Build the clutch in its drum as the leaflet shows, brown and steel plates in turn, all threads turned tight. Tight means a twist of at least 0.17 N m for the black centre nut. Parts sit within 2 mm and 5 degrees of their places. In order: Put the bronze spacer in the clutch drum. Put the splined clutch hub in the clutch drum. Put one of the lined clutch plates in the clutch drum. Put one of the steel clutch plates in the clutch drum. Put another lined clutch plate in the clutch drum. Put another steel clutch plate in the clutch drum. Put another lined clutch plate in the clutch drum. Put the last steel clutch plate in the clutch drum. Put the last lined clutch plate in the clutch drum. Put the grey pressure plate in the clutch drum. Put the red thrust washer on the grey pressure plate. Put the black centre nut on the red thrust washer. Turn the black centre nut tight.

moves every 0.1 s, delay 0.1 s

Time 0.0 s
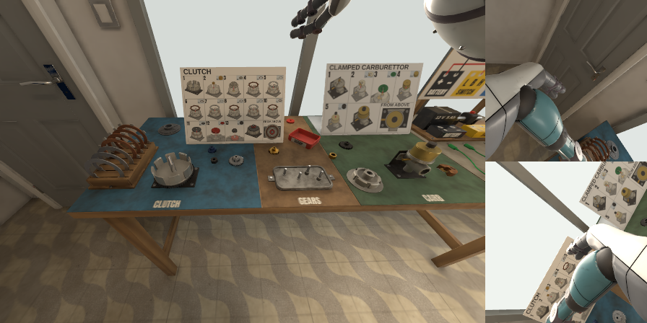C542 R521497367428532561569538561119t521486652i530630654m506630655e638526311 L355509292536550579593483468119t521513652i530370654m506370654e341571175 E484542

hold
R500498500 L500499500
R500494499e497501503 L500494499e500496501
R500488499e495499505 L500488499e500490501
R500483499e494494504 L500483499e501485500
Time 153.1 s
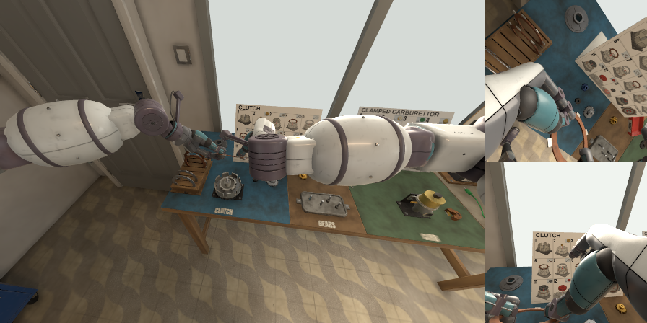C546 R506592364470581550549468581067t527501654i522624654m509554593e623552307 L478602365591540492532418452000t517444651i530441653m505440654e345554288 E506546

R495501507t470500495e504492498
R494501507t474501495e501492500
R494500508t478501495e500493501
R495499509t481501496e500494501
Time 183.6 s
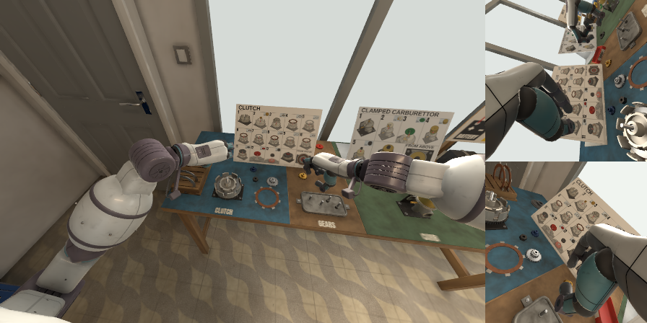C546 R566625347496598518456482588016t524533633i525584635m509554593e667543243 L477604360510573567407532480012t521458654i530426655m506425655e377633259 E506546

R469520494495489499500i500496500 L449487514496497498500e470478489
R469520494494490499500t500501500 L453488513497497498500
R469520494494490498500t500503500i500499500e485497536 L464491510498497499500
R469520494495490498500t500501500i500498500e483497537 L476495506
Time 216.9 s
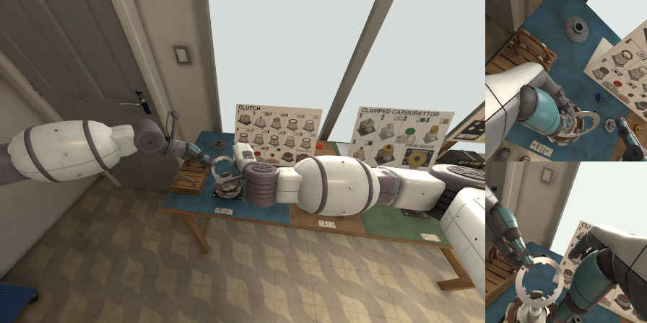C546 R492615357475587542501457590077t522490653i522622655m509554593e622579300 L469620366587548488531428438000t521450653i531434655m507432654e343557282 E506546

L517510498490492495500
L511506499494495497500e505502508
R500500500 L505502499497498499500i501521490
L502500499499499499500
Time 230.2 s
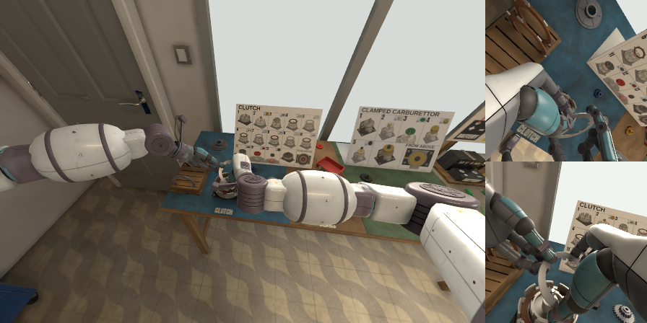C546 R489630360468586540517463591067t521497654i521615655m509554580e616593298 L476623365591541491532419451000t521452653i528434654m505433654e346560287 E506546

Lt500500499i500499500m500499500
Rt499506499i501495500 Lt500501499i500498499m500498499
Rt499503499i501497500 Lt500506500i500493500m500494500
Rt499488498i500510498m500499514 Lt500507500i501492500m500493500
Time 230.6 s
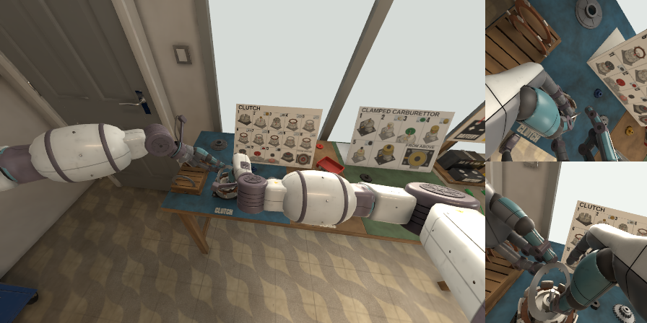C546 R489630360468586541517463591048t523511656i522605657m509556579e616593298 L476623365591541491532419451001t521453653i528432654m505431654e346560287 E506546

Rt499489498i499511498m500499510
Rt499491499m500500508
Rm500500505
R500499500499500499500t500497500i500503500m500500504 Lm500499501
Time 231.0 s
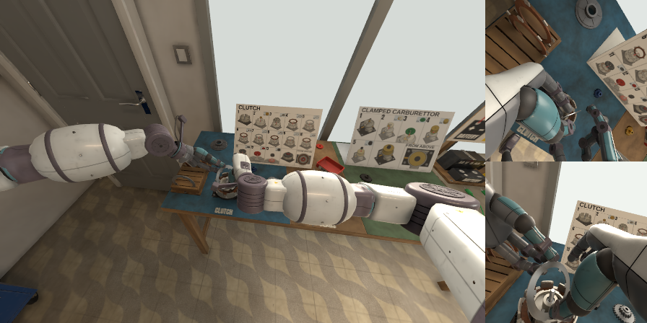C546 R489630360468586541517463591062t521502653i521614655m509555589e616593298 L476623365591541491532419451015t521460653i529425654m505424654e346560287 E506546

R500494498496500497500t500494500i500506500
R499491496493500495500t500492500i500509500 L496498500i500499500
R496494498489500491500t500491499i500508499 L483492502t500500501
R492500500486500488500i500505499 L472488503501501501500
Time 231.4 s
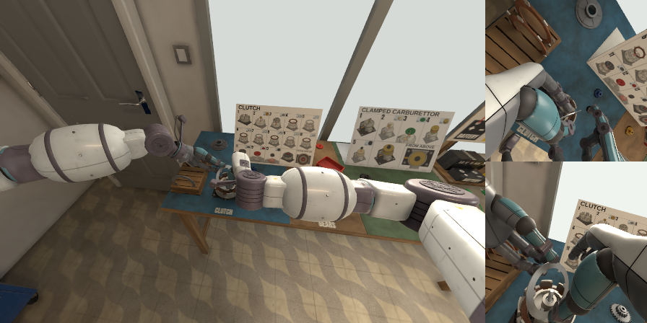C546 R489628359471589536516467593072t521495654i521622655m509555593e615591300 L475623365591541491532419451016t521460653i529424654m505423655e346560287 E506546

R489501501484500487500e473481527 L467486504505503503500
R489502501484500488500e471481525 L470489503509506506500
R491501502484500488500 L477491503512509508500
R493502502486500489500 L483493502513510509500
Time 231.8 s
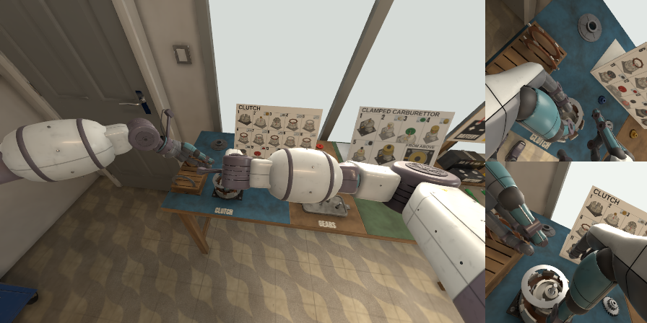C546 R486629359487598517512485598079t521490653i521624655m509555593e606584309 L463618366588546491534424445016t521460654i529424654m505423655e341556279 E506546

R494502501489500491500 L486495502514510510500
R496500501493500494500 L485494502514509510500
L485494501514509509500
L485495501514509509500
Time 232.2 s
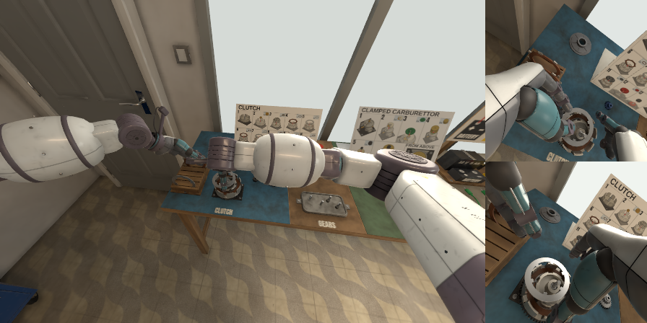C546 R484630359499600501511499599079t521490653i521624654m509555593e596580315 L456616367580560489534441427016t521460654i529424654m505423655e338553275 E506546

L485495501514510509500
L485495501514510510500
L485496501514510510500
L485496501514509509500
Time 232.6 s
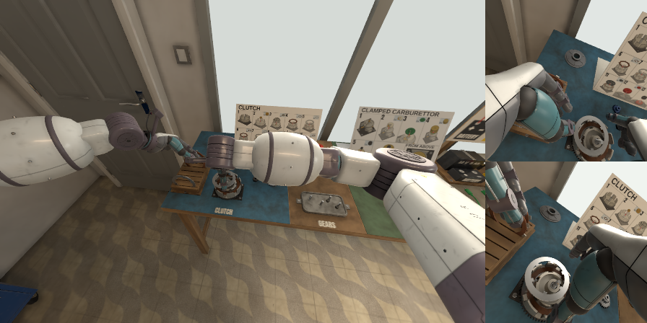C546 R484630359500600500511500599079t521490653i521624654m509555593e596580315 L449614368569572492529462412016t521460654i529424654m505423655e336551270 E506546

L485495501514509509500
L485495500514509509500
L485495500514510509500
L485496500514510509500
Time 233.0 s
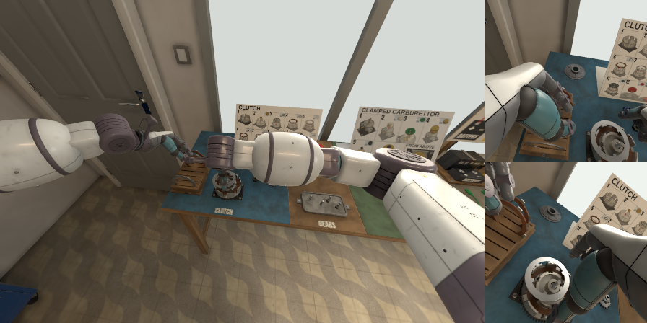C546 R484630359500600500511500599079t521490653i521624654m509555593e596580315 L442613369558582499521484403016t521460654i529424654m505423655e333550265 E506546

L485496501514509509500
L485496501514509509500
L485496500514510509500
L485497500514510509500
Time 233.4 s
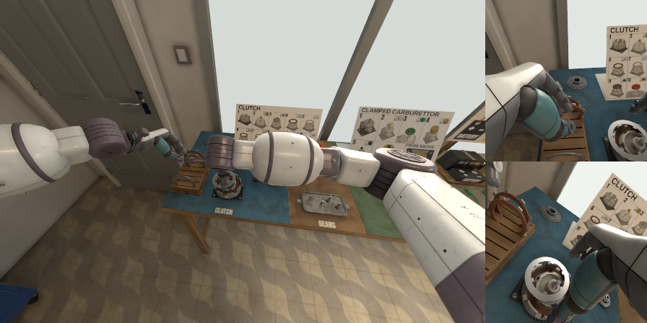C546 R484630359500600500511500599079t521490653i521624654m509555593e596580315 L435611369546588509508506400016t521460654i529424654m505423655e331548258 E506546

L485497500514509509500
L485497500514509509500
L484496500514509509500
L485497500513510509500
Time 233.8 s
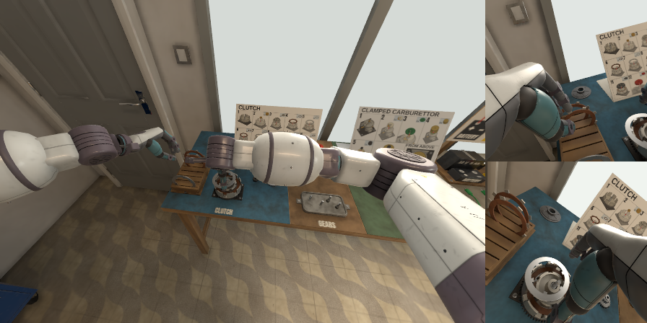C546 R484630359500600500511500599079t521490653i521624654m509555593e596580315 L429610370536591521492526404016t521460654i529424654m505423655e329546251 E506546

L485497500513510510500
L485497500514509509500
L484497500514509509500
L486498500512509508500
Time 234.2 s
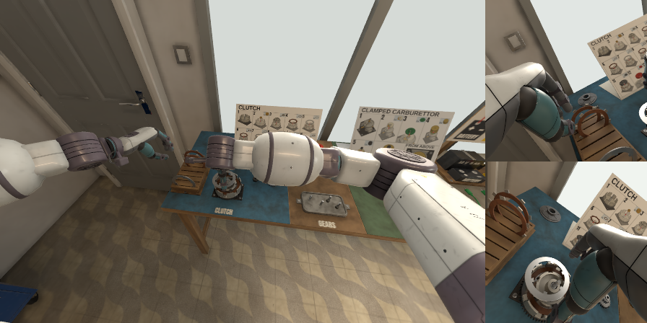C546 R484630359500600500511500599079t521490653i521624654m509555593e596580315 L422608370527590535474541413016t521460654i529424654m505423655e328543245 E506546

L489498500509506506500
L493499500506504503500
hold
hold
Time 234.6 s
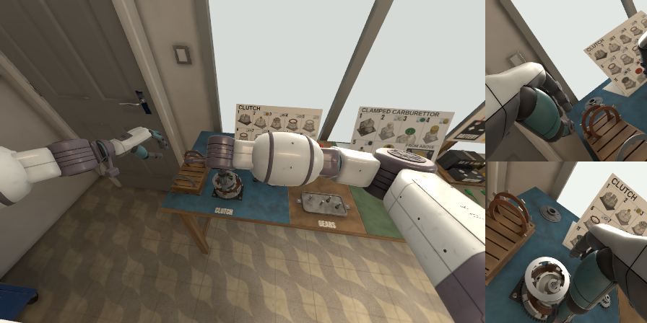C546 R484630359500600500511500599079t521490653i521624654m509555593e596580315 L417607371522587545462550422016t521460654i529424654m505423655e327542241 E506546

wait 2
Rt500499500
Rt500498500i500504499
Rt500498499i500505498
Rt501498499
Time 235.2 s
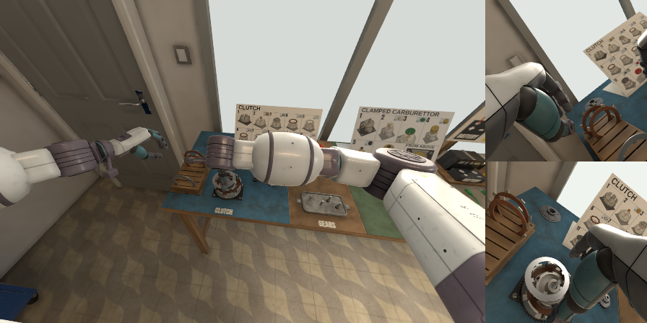C546 R484630359500600500511500599081t521488652i521625654m509555593e596580315 L417607371523586545462550423016t521460654i529424654m505423655e327542240 E506546

Ri501503499
hold
hold
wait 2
R493501504500506500500t499506502i499491502
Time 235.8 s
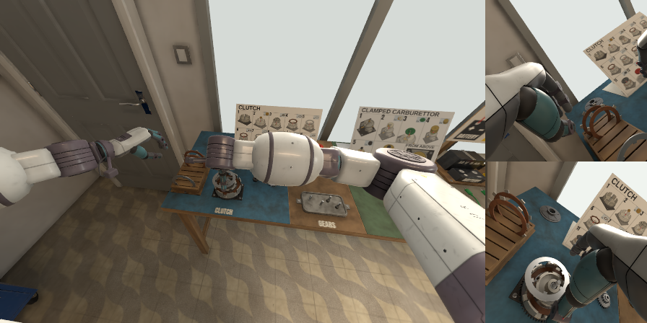C546 R484630359500600500511500599085t522486651i522630653m509555593e596580315 L417607371523587545462550422016t521460654i529424654m505423655e327542240 E506546

R486502509500511500500t499509502i499487502
R479504514500515500500t500511501i500486501e463506512
R476504517501518499500t500511500i500489500e457505512
R475504518501519499500i500490500e453506511
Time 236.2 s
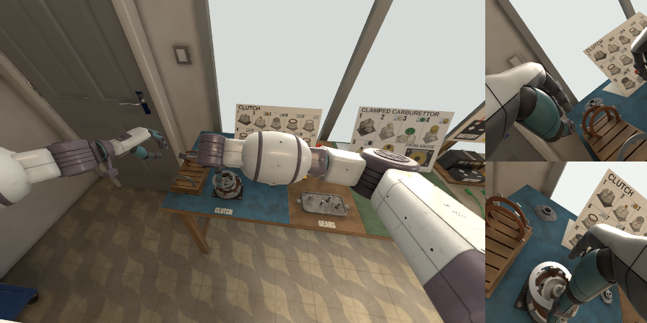C546 R479630362499600500524500597071t521494653i521617655m509555593e587582318 L417607371523587545462550422016t521460654i529424654m505423655e327542240 E506546

R476503516501519499500i500490500e454507508
R481509513501515500500t500501498i500489500e462508504
R485513509501511500500t500505500i500489500
R493518505501506500500t500508500i500489500
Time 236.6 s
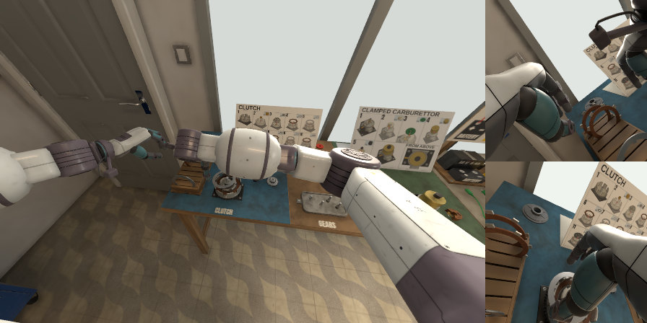C546 R470633368500600500548500588056t522503653i521603654m509555593e570585321 L417607371523587545462550422016t521460654i529424654m505423655e327542240 E506546

R498521501t500510500i500495500
R501518500t500511500i501495500
R501513500t500511500i501496500
Rt500511500
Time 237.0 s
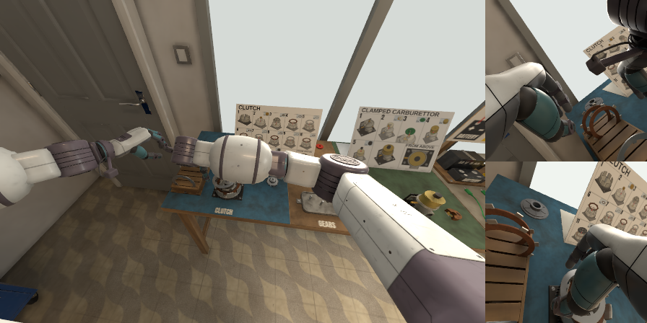C546 R468640370500600501552499585040t522514653i522594654m509555593e566589320 L417607371523587545462550422016t521460654i529424654m505423655e327542240 E506546

Rt500501500i500498500
R500500500t500504499i500493499m500500498
Rt500501500i499500500m499500500
Rt500504500m500500501
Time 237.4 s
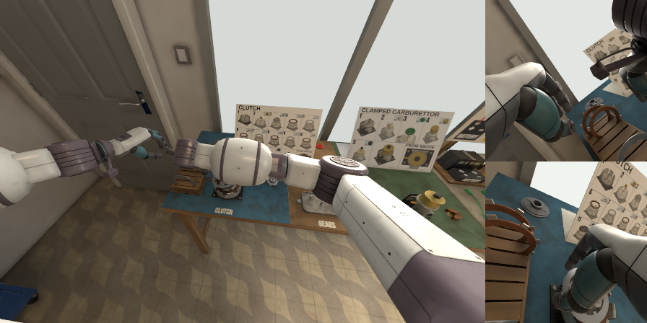C546 R468642370500600501552499585030t521521653i522589654m509555592e566590320 L417607371523586545462550423016t521460654i529424654m505423655e327542240 E506546

Rt500503500i500499500m500500501
R501500499t500501500i500501500
R502499498t500501500i500499500
R503499498t500501500i500502500
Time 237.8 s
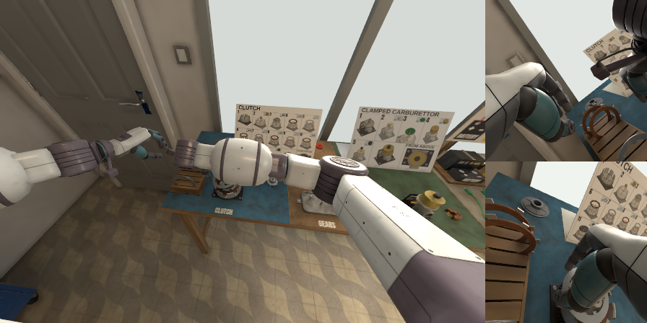C546 R468642370500600501552499585026t522525653i522588654m509555593e566590320 L417607371523587545462550422016t521460654i529424654m505423655e327542240 E506546

hold
Rt499502500 L500500500500500501500
hold
hold
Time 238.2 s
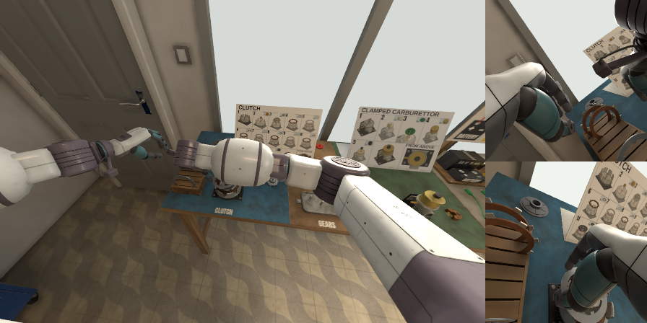C546 R469642369500600501552499585027t522525653i522590654m509555593e567590319 L417607371522587545461550423016t521460654i529424654m505423655e327542240 E506546

R500500500
R501500499t498502500
R503499498
R504499497
R505500497500500499500t497501500
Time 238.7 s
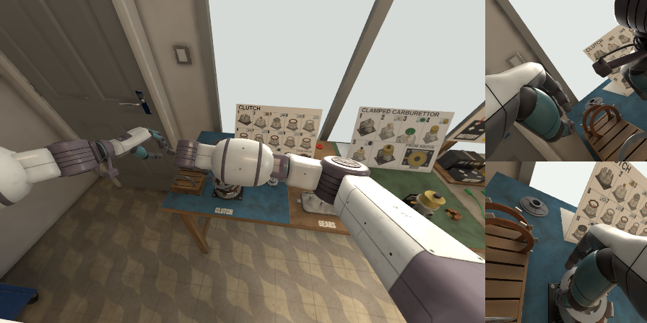C546 R469642369500600501552499585026t522526653i522591654m509555593e567591319 L417607371522587545461550423016t521460654i529424654m505423655e327542240 E506546

R505501497
R500500500500500500500i499499501
R499501501t495501500
Rt495501500
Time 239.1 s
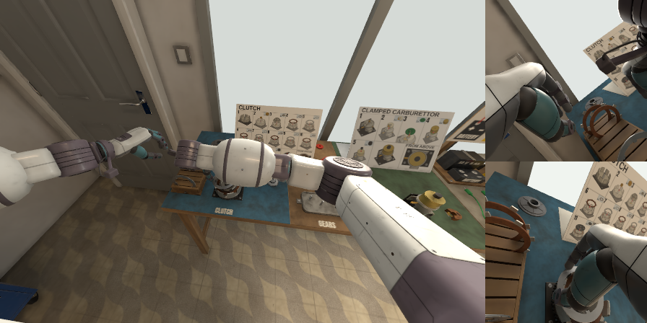C546 R470641368500600501553499585026t523526654i522591655m509555593e568591319 L417607371522587545461550422016t521460654i529424654m505423655e327542240 E506546

hold
hold
Rt496501499
Rt496502499i500498499
R498503502499499499500t496500499i499500499
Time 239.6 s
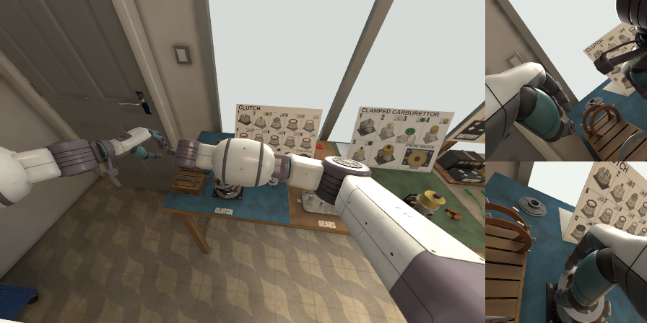C546 R470641368500600501553499585026t521526653i522590655m509555593e568591319 L417607371522587545461550423016t521460654i529424654m505423655e327542241 E506546

R494503506
R493506506t500499500
R496509504i500501500
R498508501t503499500
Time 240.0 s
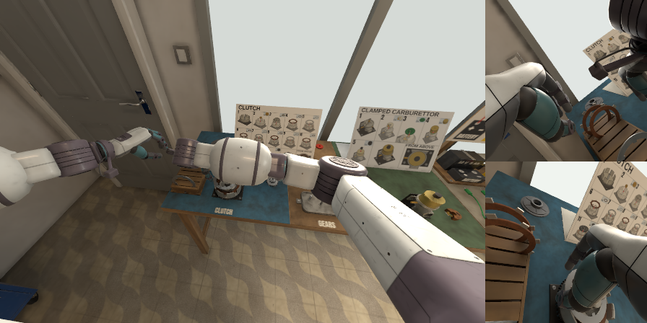C546 R468643370501600500552500585027t518525653i522590655m509555593e566591320 L417607371522587545461550422016t521460654i529424654m505423655e327542240 E506546

hold
Rt502500500
hold
R500500500
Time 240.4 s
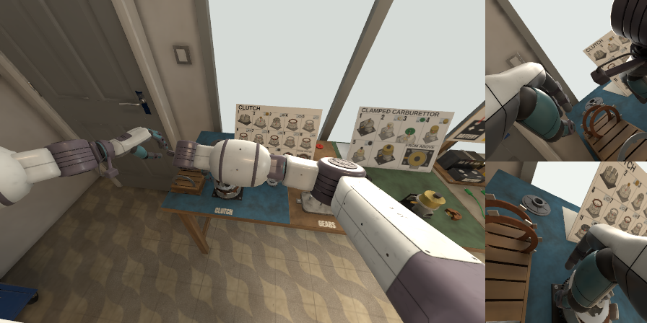C546 R468644370501600500552499585027t521525653i522591655m509555593e565592319 L417607371522587545461550423016t521460654i529424654m505423655e327542241 E506546

R502500500
R504500499
R504500498
R504500497
R504499497
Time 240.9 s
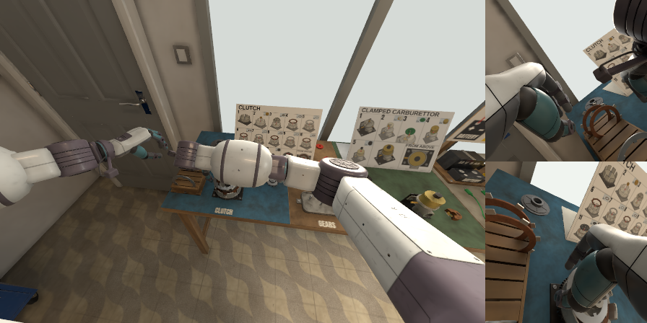C546 R469644370501600500552499586027t521525653i522591655m509555593e566592319 L417607371522587545461550423016t521460654i529424654m505423655e327542240 E506546

R504499497500500499500
R504499497
R504498497
R504498497
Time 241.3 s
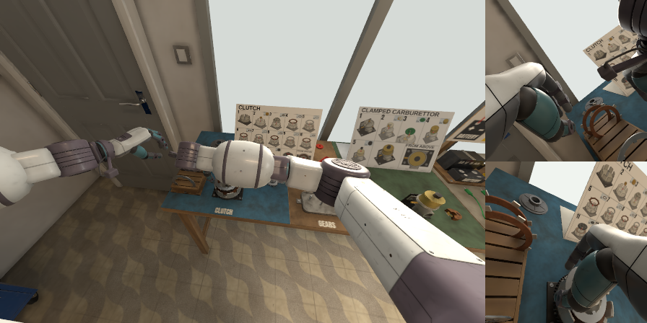C546 R470644368502600501552499586027t521525653i522591655m509555593e568592319 L417607371522587545461550423016t521460654i529424654m505423655e327542240 E506546

R503497497
R504498496
R504498496
R504498496e505497501
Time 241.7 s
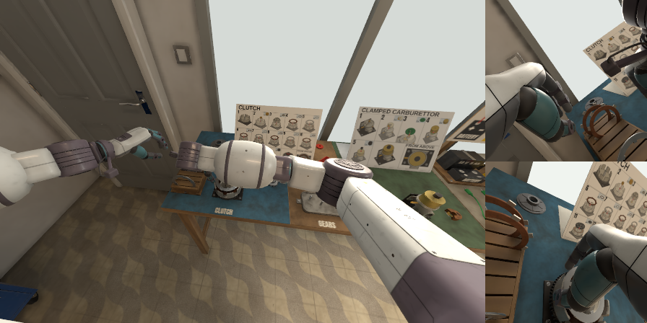C546 R472642367501600501552499585026t524526653i522591655m509555593e569592318 L417607371522587545461550422016t521460654i529424654m505423655e327542240 E506546

R499500501t495498500e499500500
Rt493498500
Rt493498500
hold
